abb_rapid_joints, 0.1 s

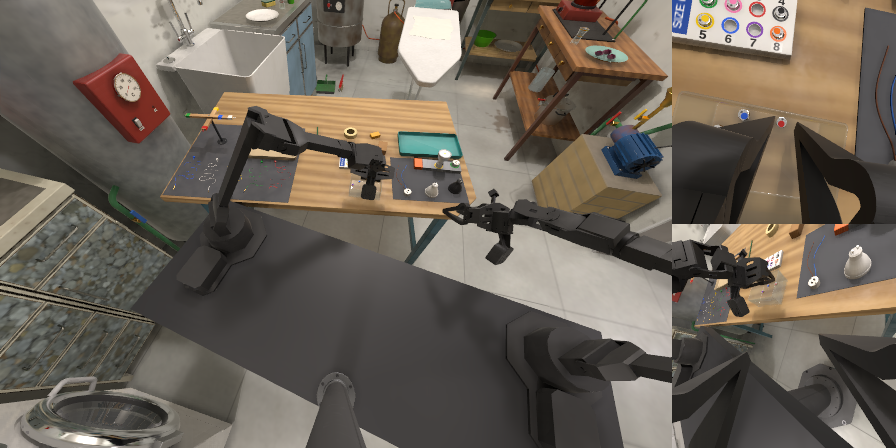R joints 46 -12 133 53 19 149, 301 -147 181, 31 69 -65, 60 -67 -43, 66. L joints 48 36 83 -26 51 -107, 467 124 37, 40 8 -91, 17 -98 -1, 20. Camera -144 25 691, 48 19 -85, 37 -93 0
T_ROB_R: MoveAbsJ [45.6,-12.0,132.6,53.4,19.1,149.5], vmax, fine, tool0;
T_ROB_R: g_MoveTo 66.0;
T_ROB_L: MoveAbsJ [48.0,36.0,83.0,-26.5,51.3,-107.2], vmax, fine, tool0;
T_ROB_L: g_MoveTo 19.8;

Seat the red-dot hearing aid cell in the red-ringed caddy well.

T_ROB_L: MoveAbsJ [47.8,36.4,82.9,-26.6,50.8,-107.2], vmax, fine, tool0;
